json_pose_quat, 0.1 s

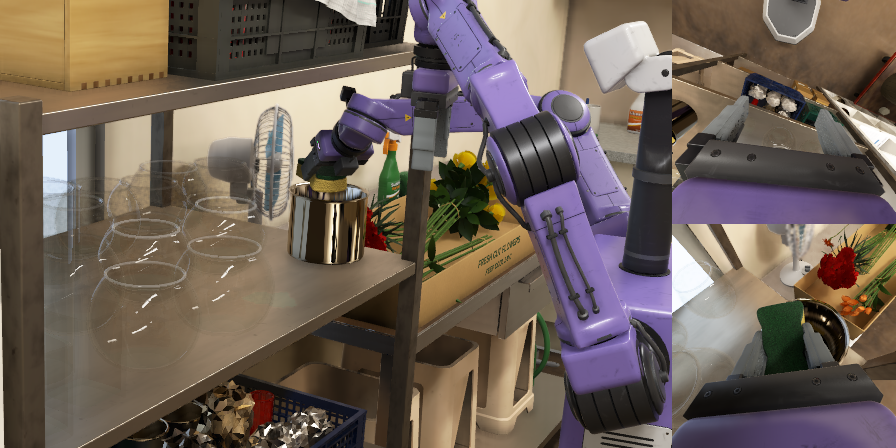R 621 -370 166, 52 -61 -60, -76 -64 0, 50. L 359 3 294, 0 0 -100, 0 100 0, 94. Camera 81 1527 607, 25 -93 -26, -96 -27 6
{"right": {"position": [0.621, -0.370, 0.166], "rotation": [0.187, 0.812, -0.378, 0.404], "gripper": 0.050}, "left": {"position": [0.359, 0.003, 0.294], "rotation": [0.000, 0.000, 1.000, 0.000], "gripper": 0.094}}

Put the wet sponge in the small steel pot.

{"right": {"position": [0.620, -0.369, 0.167], "rotation": [0.186, 0.812, -0.378, 0.405], "gripper": 0.048}, "left": {"position": [0.359, 0.004, 0.295], "rotation": [0.001, 0.000, 1.000, 0.000]}}
